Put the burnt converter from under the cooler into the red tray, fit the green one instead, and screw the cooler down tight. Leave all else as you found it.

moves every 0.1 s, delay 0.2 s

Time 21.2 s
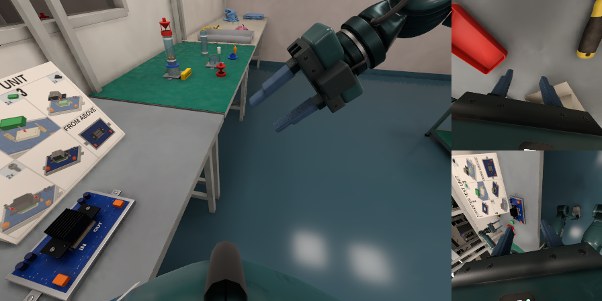C543 R518542319429571500571571499056e615498271 L335592264520598509451502587056e374543204 E500543

L450501509493488512500e488495534
L452502509494489512500
L454507508494490511500
L459511507495490511500
L468512505496492509500
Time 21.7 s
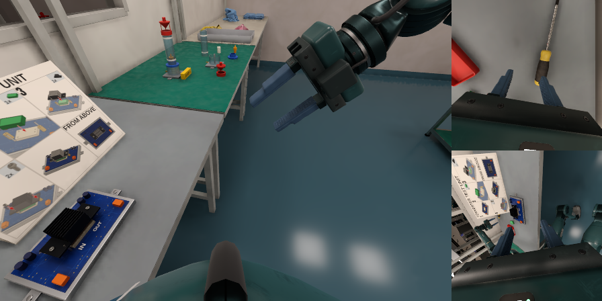C543 R518541319429571501571571499056e615498271 L312592268501600500435501576056e369540218 E500543

L477509503498495507500
L487505502499497505500
hold
hold
hold
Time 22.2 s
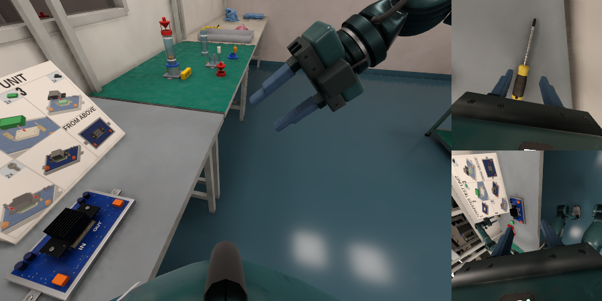C543 R518541319429571501571571499056e615498271 L299597271490599495427496569056e367539232 E500543

hold
L502507500501501499494
L504514500502501497500
L505519500503501497500
L505520501503501497500
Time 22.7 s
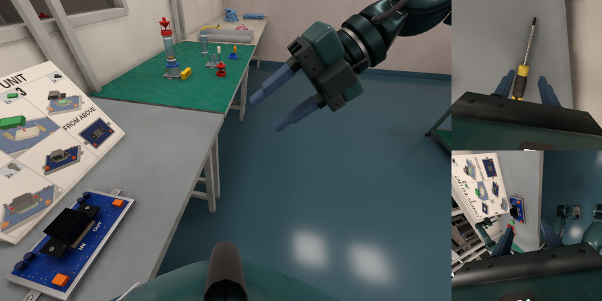C543 R518541319429571500571571499056e615498271 L300599271491600496428496569050e367539232 E500543

L503519500
L501516501501500499500
L500512500
L500508499
L500504500
